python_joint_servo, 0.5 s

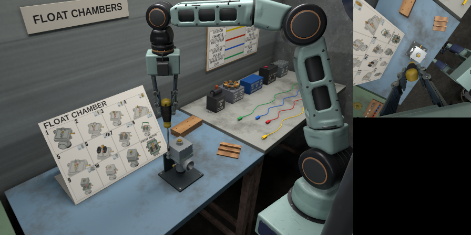R joints 7 21 50 79 -15 88 77, 444 236 305, -1 0 -100, -57 -82 1, 31. Torso joints 284. Base. Camera -198 622 719, 71 -47 -52, -56 -82 -3
arm.servo_j([0.125, 0.362, 0.879, 1.380, -0.269, 1.534, 1.340])
arm.gripper.move(0.031)
torso.move(0.284)
base.move(0.000, 0.000, 0.000)

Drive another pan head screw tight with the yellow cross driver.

arm.servo_j([0.249, 0.454, 1.120, 1.370, -0.400, 1.575, 0.279])
arm.gripper.move(0.021)
